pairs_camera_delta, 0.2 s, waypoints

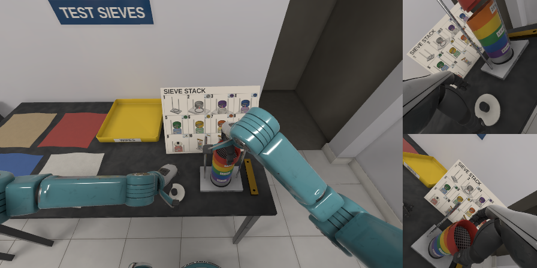R 80 49 532, 0 67 74, -2 -74 67, 72, tips 15 5 124, 21 92 126, 4 92 126. L -107 188 621, 0 67 74, -24 72 -65, 96, tips 15 9 124, 21 -102 125, 4 -102 125. Base. Head 0 48. Camera 1448, 0 -67 -74

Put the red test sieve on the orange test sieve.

R: position x=-1 y=-13 z=+12 rotation rx=+0.3 ry=+0.2 rz=+0.3 grip=-15 thumb thumb_x=+2 thumb_y=+24 thumb_z=-2 index index_x=-1 index_y=-15 index_z=+0 middle middle_x=+0 middle_y=-10 middle_z=-1 | L: position x=+0 y=+0 z=+0 grip=-1 thumb thumb_x=+0 thumb_y=+0 thumb_z=+0 index index_x=+0 index_y=+1 index_z=+0 middle middle_x=+0 middle_y=+0 middle_z=+0 | base forward=+0 left=+0 turn_left=+0.0
